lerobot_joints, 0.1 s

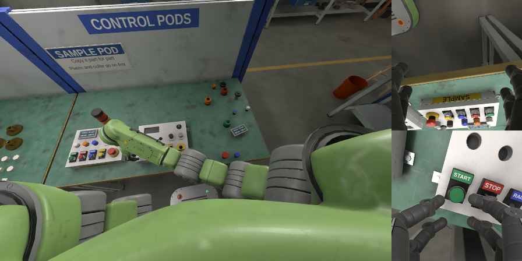R joints -58 18 42 42 134 128 -96, 361 245 93, 0 -1 -100, 30 -95 0, 31, tips 18 -23 146, 18 23 146, -18 22 147, -18 -22 146. L joints 91 -13 58 70 96 -165 -113, 152 577 123, 31 -9 -95, 28 96 0, 126, tips 18 74 147, 18 -74 147, -18 -74 147, -18 74 147. Torso joints 743. Base. Head -10 62. Camera 96 -7 771, 46 -8 -88, -17 -98 0
{"right_j1.pos": -57.5, "right_j2.pos": 18.4, "right_j3.pos": 41.6, "right_j4.pos": 42.1, "right_j5.pos": 134.2, "right_j6.pos": 128.2, "right_j7.pos": -96.0, "right_grip.pos": 24, "right_thumb_x.pos": 17.9, "right_thumb_y.pos": -23.2, "right_thumb_z.pos": 146.2, "right_index_x.pos": 18.4, "right_index_y.pos": 23.4, "right_index_z.pos": 146.0, "right_middle_x.pos": -18.4, "right_middle_y.pos": 22.4, "right_middle_z.pos": 146.6, "right_ring_x.pos": -18.4, "right_ring_y.pos": -22.3, "right_ring_z.pos": 146.3, "left_j1.pos": 91.2, "left_j2.pos": -13.0, "left_j3.pos": 57.5, "left_j4.pos": 69.7, "left_j5.pos": 96.0, "left_j6.pos": -165.1, "left_j7.pos": -112.7, "left_grip.pos": 100, "left_thumb_x.pos": 18.4, "left_thumb_y.pos": 74.0, "left_thumb_z.pos": 146.6, "left_index_x.pos": 18.4, "left_index_y.pos": -74.1, "left_index_z.pos": 146.5, "left_middle_x.pos": -18.4, "left_middle_y.pos": -74.1, "left_middle_z.pos": 146.5, "left_ring_x.pos": -18.4, "left_ring_y.pos": 74.1, "left_ring_z.pos": 146.5, "t1.pos": 743.2, "forward.pos": 0.0, "left.pos": 0.0, "turn_left.pos": 0.0, "pan.pos": -10.1, "tilt.pos": 62.0}

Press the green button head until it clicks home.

{"right_j1.pos": -57.5, "right_j2.pos": 18.4, "right_j3.pos": 41.6, "right_j4.pos": 42.1, "right_j5.pos": 134.2, "right_j6.pos": 128.2, "right_j7.pos": -96.0, "right_grip.pos": 24, "right_thumb_x.pos": 17.9, "right_thumb_y.pos": -23.4, "right_thumb_z.pos": 146.1, "right_index_x.pos": 18.4, "right_index_y.pos": 23.3, "right_index_z.pos": 146.1, "right_middle_x.pos": -18.4, "right_middle_y.pos": 22.1, "right_middle_z.pos": 146.3, "right_ring_x.pos": -18.4, "right_ring_y.pos": -22.3, "right_ring_z.pos": 146.4, "left_j1.pos": 91.2, "left_j2.pos": -13.1, "left_j3.pos": 57.5, "left_j4.pos": 69.8, "left_j5.pos": 96.0, "left_j6.pos": -165.1, "left_j7.pos": -112.7, "left_grip.pos": 100, "left_thumb_x.pos": 18.4, "left_thumb_y.pos": 74.0, "left_thumb_z.pos": 146.6, "left_index_x.pos": 18.4, "left_index_y.pos": -74.1, "left_index_z.pos": 146.5, "left_middle_x.pos": -18.4, "left_middle_y.pos": -74.1, "left_middle_z.pos": 146.5, "left_ring_x.pos": -18.4, "left_ring_y.pos": 74.1, "left_ring_z.pos": 146.5, "t1.pos": 743.2, "forward.pos": 0.0, "left.pos": -0.1, "turn_left.pos": 0.0, "pan.pos": -10.1, "tilt.pos": 62.0}
